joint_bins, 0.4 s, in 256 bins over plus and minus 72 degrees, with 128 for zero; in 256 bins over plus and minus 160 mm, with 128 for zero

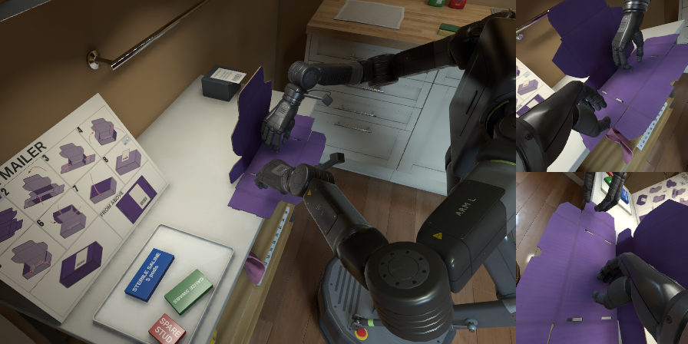R joints 50 23 -54 87 61 -69 -24, 500 -41 839, 3 -7 -100, 35 93 -6, 25, tips 15 27 124, 21 66 125, 4 68 125, -13 68 121, -27 70 109. L joints 70 63 -94 117 42 -27 49, 443 161 868, 9 -26 -96, -85 49 -21, 21, tips 16 -31 123, 21 -66 124, 4 -68 125, -12 -69 122, -27 -71 109. Torso joints 308. Base. Camera 290 770 1539, 23 -67 -70, -94 -35 2

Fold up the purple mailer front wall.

128 128 128 128 128 128 128 89 128 128 128 128 129 127 128 128 128 128 128 128 128 128 128 75 131 165 141 58 138 159 75 128 131 129 128 126 128 128 127 129 128 128 128 128 128 128 128 128 128 128
